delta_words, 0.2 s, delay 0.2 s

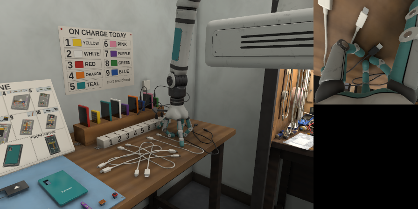R 85 355 876, 0 100 0, 92 0 39, 20, tips 0 -18 132, 113 -36 129, 10 14 132, -11 15 132, -113 -37 129. Base. Camera 354, 0 23 97, 100 1 0

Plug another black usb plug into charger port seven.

R down 1 tipaway 0 close 12t500506500i500499500m497495500r504494500l500501500 B500500500
